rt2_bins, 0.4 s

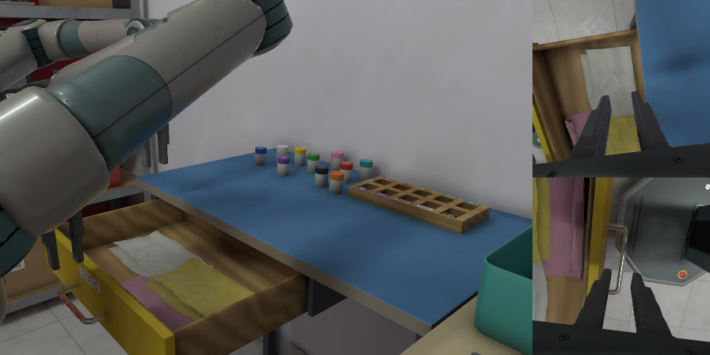R 248 71 782, 0 0 -100, -100 0 0, 28. L 501 223 877, 0 0 -100, 100 1 0, 30. Base. Camera 32 -687 1155, 63 72 -30, 76 -65 1

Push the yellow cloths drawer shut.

0 128 128 96 128 128 128 198 128 128 128 128 128 128 195 128 128 128
